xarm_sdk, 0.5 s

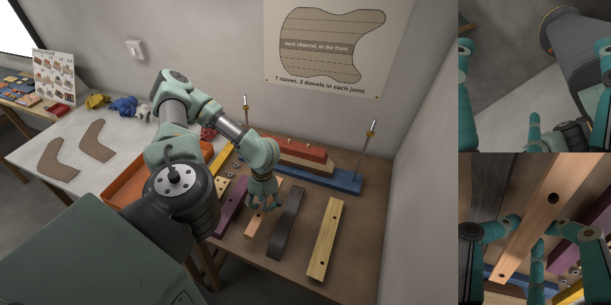R 89 -499 80, 0 0 -100, 99 11 0, 27, tips 0 -28 146, 14 12 144, -14 12 144. L 340 177 532, 0 0 -100, 0 -100 0, 142, tips 0 82 147, 71 -41 147, -71 -41 147. Base. Camera -165 -105 787, 49 -52 -70, -80 -59 -11
right.set_servo_cartesian([88.6, -499.4, 80.1, 179.8, 0.3, 96.2])
right.set_gripper_position(160)
right.move_thumb(0.0, -27.7, 146.4)
right.move_index(13.6, 12.1, 143.5)
right.move_middle(-13.5, 12.3, 143.6)
left.set_servo_cartesian([340.3, 176.5, 532.2, -180.0, 0.1, 0.0])
left.set_gripper_position(850)
left.move_thumb(0.0, 82.0, 146.6)
left.move_index(71.1, -41.0, 146.5)
left.move_middle(-71.1, -41.0, 146.5)
base.move(0.0, 0.0, 0.0)

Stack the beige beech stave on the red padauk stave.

right.set_servo_cartesian([92.5, -575.3, 161.2, 179.9, 0.1, 77.0])
right.set_gripper_position(66)
right.move_thumb(0.0, -13.6, 141.3)
right.move_index(8.7, 4.0, 140.3)
right.move_middle(-8.4, 4.1, 140.3)
left.set_servo_cartesian([340.1, 176.4, 532.2, -180.0, 0.1, 0.0])
